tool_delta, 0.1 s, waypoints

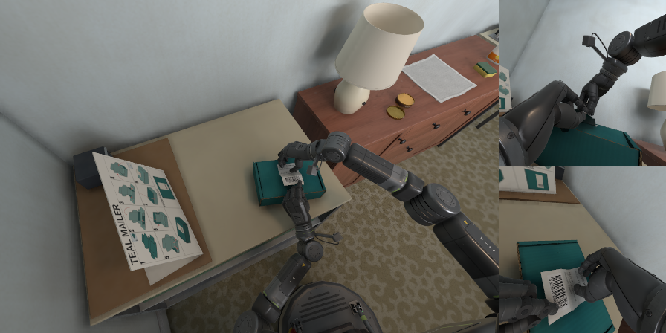R 167 731 417, -6 100 -6, -81 -2 59, 23, tips 15 28 124, 21 65 125, 4 66 125, -12 66 121, -28 68 109. L 204 723 344, 14 8 99, 62 77 -15, 0, tips 9 -45 123, 17 -51 125, 6 -45 64, -10 -43 57, -22 -41 51. Base. Camera 1629, 3 87 50, 100 -4 0

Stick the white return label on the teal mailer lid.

R499501508499500500499t500500499i500500500m500501500l500500500 L500499500500500502500t504496499i501505498m500500500r499500500l500500500 B500500500
